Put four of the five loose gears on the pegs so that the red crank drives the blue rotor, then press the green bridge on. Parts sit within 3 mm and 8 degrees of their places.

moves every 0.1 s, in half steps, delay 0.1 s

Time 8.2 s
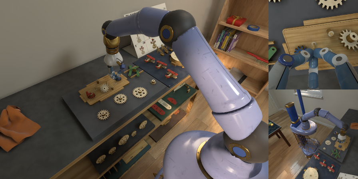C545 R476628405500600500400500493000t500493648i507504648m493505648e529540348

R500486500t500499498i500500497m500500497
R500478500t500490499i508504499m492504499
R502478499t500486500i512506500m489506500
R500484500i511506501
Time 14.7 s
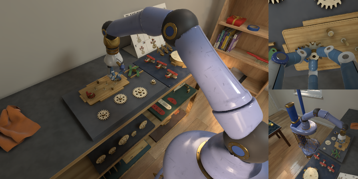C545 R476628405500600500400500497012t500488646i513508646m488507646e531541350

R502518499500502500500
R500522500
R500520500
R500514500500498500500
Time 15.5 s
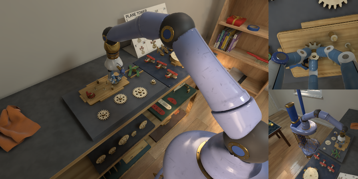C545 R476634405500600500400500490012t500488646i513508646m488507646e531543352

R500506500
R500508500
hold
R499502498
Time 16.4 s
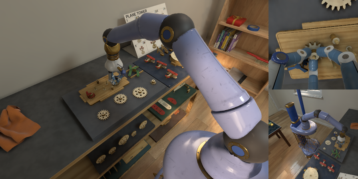C545 R476636405500600500401500489012t500487646i513508646m488507646e530544352

R500500500t500499500i501501500m499501500
R500494500t500498500i501501500m499501500
R500492500t500498500i502501500m498501500
R500494500t500494500i504502500m496502500
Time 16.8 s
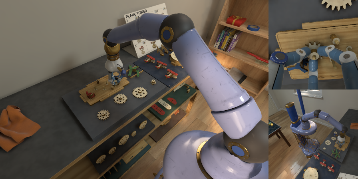C545 R476636405500600500401500489016t500485646i515509647m486508647e530544352

hold
Ri502501500m497502500
Rt500498500
R500496500
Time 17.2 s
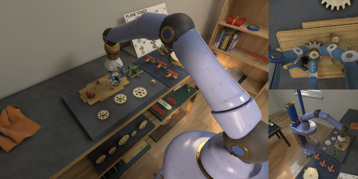C545 R476635405500600500401500489026t500479646i519511647m482510647e530543352

R501480497
R499462490500498500500
R494452464500492500500
R489452434500486500500
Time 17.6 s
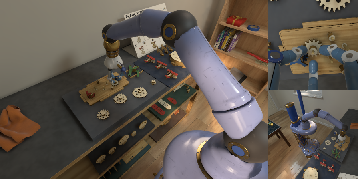C545 R476630403500600500401500488026t500479646i519511647m482511647e531541351

R486466408500482500500
R483480392500480500500
R481492386499478498500
R481498386499478498500
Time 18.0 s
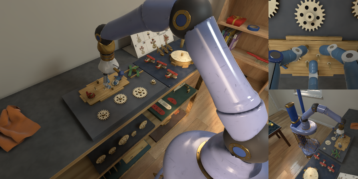C545 R472624381499600501404500473026t500479646i519511647m482511647e533528338

R483502385497478499500
R483506390497478499500
R485518402500480500500
R488530420500484500500
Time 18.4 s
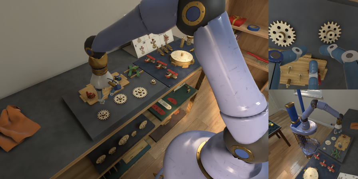C545 R468625361500600500408500460026t500479646i519511647m482511647e533524331

R493530452
R496526480497496499500
R499516496
hold
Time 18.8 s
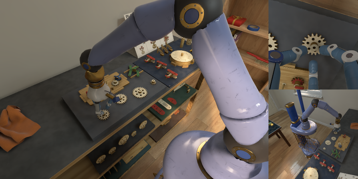C545 R466631352500600500411500455026t500479646i519511647m482511647e531524328

hold
R501514502
R501530502
R500534500
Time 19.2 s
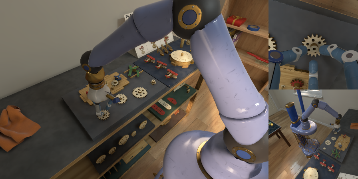C545 R467633352500600500411500454026t500479646i519511647m482511647e530524329

R500526500t500502500i498499500m503498500
R502516499t500505500i496498500m505497500
R500508500i496498500
Rt500505500i496498500m505497500
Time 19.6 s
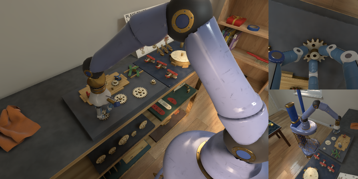C545 R467638352500600500411500455021t500482646i516509647m484509647e528527330

R500500500t500505500i496497500m505497500
Ri495497500m505497500
Rt500502499i496498498m504497498
R500498500t500507496i490494494m511494493
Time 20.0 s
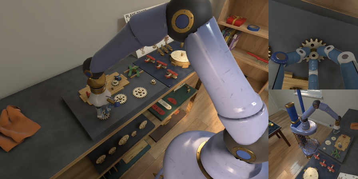C545 R467638352500600500411500455014t500485647i514508648m487507648e528527330

R501482502t500512493i484491489m516491488
R500464506t500513493i484491490m516491489
R498444526500496500500m515492491
R495440550500492500500
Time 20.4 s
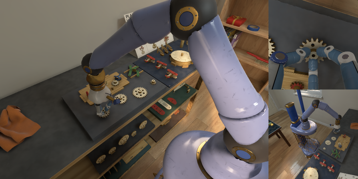C545 R467633353500600500411500454012t500486646i513508646m489506646e529525330

R495452580500490500500
R493472599500488500500i485490491
R492488610500486500500
R491496613500486500500
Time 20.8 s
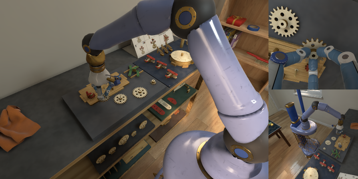C545 R465624370500600499415500447012t500486646i513508646m489506646e531527335

R491502614503486501500
R492504610503486501500
R493506601503488501500
R493510587503490501500
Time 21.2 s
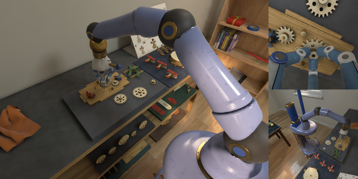C545 R464624393500600499421500439012t500486646i513508646m489506646e528539346

R495516556503492501500
R497516528
R499510509
hold
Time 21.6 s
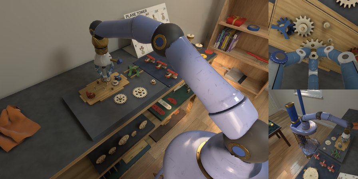C545 R463627404500600500424500435012t500486646i513508646m489506646e525550353

R500500500
hold
R500500500
R499502498499496498500
R499506498499492496500
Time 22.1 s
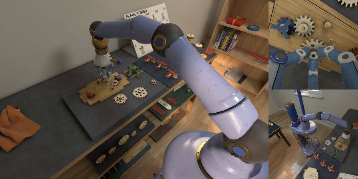C545 R463628404500600500424500435012t500486646i513508646m489506646e525550353

R497510499i486489491m514493492
R499514498
R500518500
R500522500
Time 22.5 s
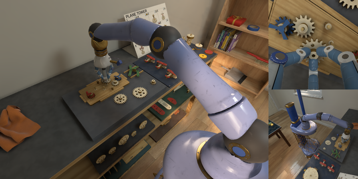C545 R463630403502600500426501433012t500486646i513507646m489507646e524552353

R500522500
R500518500
R500514500
R500512500
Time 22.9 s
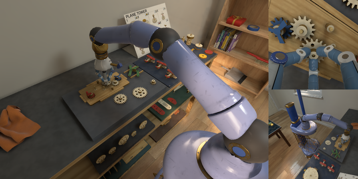C545 R463635403502600500426501433012t500486646i513507646m489507646e524554354

hold
R500502500
hold
hold
R500502500t500506497i492495496m507496497
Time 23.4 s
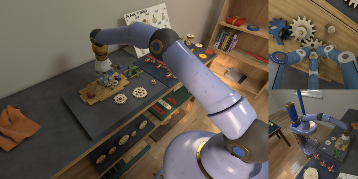C545 R463636403502600500426501433012t500486646i513507646m489507646e524554354

Rt500501500i499500500m501500500
Rt500499500i501500500m499500500
Rt500498500i501500500m499501500
R502494499t500498499i502500499m498501499
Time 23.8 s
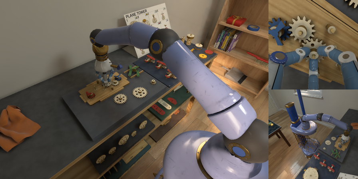C545 R463636403502600500426501433016t500484647i515508647m487508647e524555354

R502492499t500498499i502501499m498501499
R500494500t500496500i504503500m495503500
Ri503502500
R500500500t500497501
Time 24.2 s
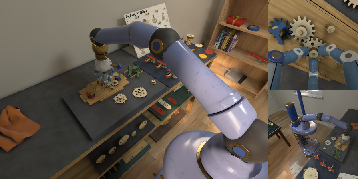C545 R463635403501600500426501433022t500481646i518509646m484509646e524554354

Ri500501500
hold
hold
R500482500
R504466501
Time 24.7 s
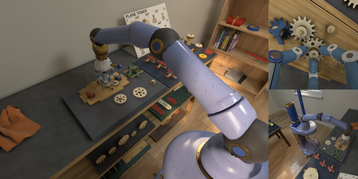C545 R463635403502600500426501433026t500479647i518511646m482511646e524554354

R521458501500502500500
R543462503500504500500
R571474506500508500500
R595484509500512500500
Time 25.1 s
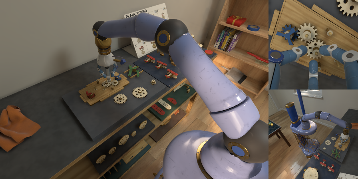C545 R472627404501600500424501435026t500479647i518511646m482511646e531544352

R609492511500514500500
R613496509500514500500
R611498510500514500500
R611500512499514498500
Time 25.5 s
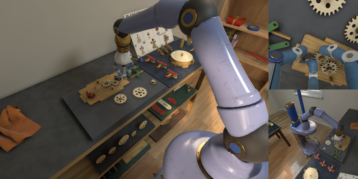C545 R491626405500600500419500442026t500479647i518511646m482511646e542534351

R613500511499514498500
R613500509498514501500
R611502510498514501500
R604506510499512498500
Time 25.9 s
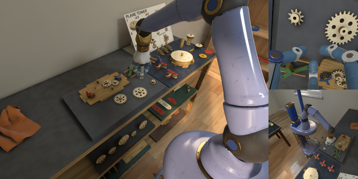C545 R518626407499600500412500452026t500479647i518511646m482511646e557524348

R578512508499510498500
R554518505
R528524503500504500500
R509524501
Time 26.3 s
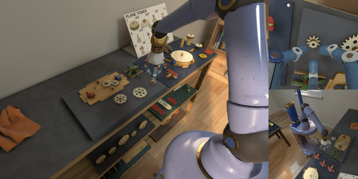C545 R530629408500600500410500456026t500479647i518511646m482511646e562523347

R500514500
hold
hold
R497512499
R497526497500498500500
